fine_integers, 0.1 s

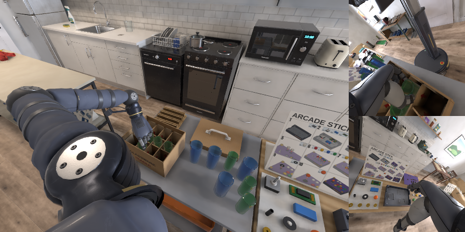R 451 -217 1270, 0 0 -100, 100 0 0, 96, tips 15 -12 123, 21 106 124, 4 106 125, -13 107 122, -28 104 102. L 224 505 912, -1 0 -100, 9 100 0, 24, tips 15 -20 124, 15 -73 125, 6 -45 63, -10 -42 56, -22 -41 51. Base. Head 54 42. Camera 99 68 1475, 43 60 -67, 81 -58 0
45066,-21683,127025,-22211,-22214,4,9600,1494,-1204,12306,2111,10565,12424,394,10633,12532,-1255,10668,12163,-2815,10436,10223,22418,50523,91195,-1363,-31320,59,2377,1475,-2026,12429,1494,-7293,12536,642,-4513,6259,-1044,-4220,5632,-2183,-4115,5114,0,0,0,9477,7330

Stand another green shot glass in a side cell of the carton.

45073,-21693,127018,-22207,-22215,2,9600,1492,-1200,12307,2112,10562,12425,393,10631,12533,-1256,10666,12164,-2815,10434,10224,22429,50530,91202,-1365,-31321,55,2878,1459,-1639,12455,1445,-7692,12565,645,-4432,6325,-1065,-4241,5612,-2138,-4116,5103,0,-3,-2,9459,7330
